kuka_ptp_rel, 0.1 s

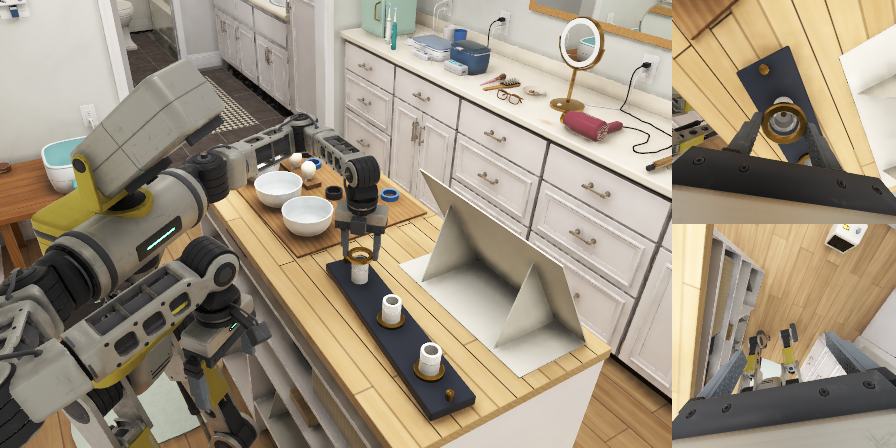R joints 110 47 -86 116 -69 100 -108, 359 -161 211, 0 0 -100, 0 -100 0, 110. L joints 89 79 -84 118 -88 95 -39, 362 346 104, 0 0 -100, 98 21 0, 59. Torso joints 432. Base. Camera 772 -632 881, -36 75 -55, 90 44 0

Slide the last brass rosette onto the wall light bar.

L: PTP_REL {A1 -0.71, A2 0.18, A3 -0.33, A4 0.20, A5 -0.59, A6 -0.86, A7 -0.02}
L: GRIP(48.2)
